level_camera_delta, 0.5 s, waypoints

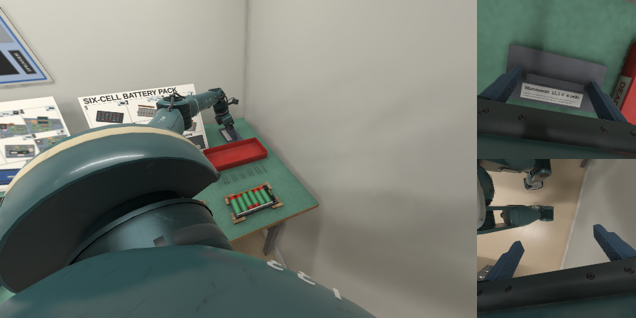R 252 257 -65, -13 98 13, 68 -1 73, 110. L -42 462 725, 27 95 13, 41 1 -91, 103. Base. Head 53 42. Camera 489, 0 67 74, 100 0 0

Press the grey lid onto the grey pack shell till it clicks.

R500500500 L500497500500500500472 B500500500 E499500
